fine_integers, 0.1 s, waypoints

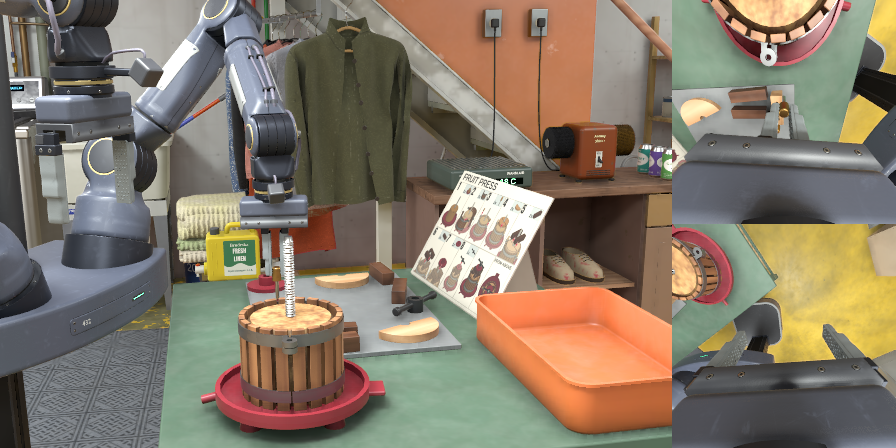R 380 -301 1154, 0 0 -100, 0 -100 0, 110. L 404 137 961, 0 1 -100, -93 -37 0, 14. Base. Camera 930 -1017 1314, -33 92 -22, 94 34 -2
37982,-30057,115413,31411,11,-27,11000,40354,13682,96069,-26009,17541,94,1385,0,0,0

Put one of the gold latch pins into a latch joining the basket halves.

38010,-30086,115400,31412,11,-9,11000,40710,9084,98486,-26057,17467,-46,0,-9,-18,-1
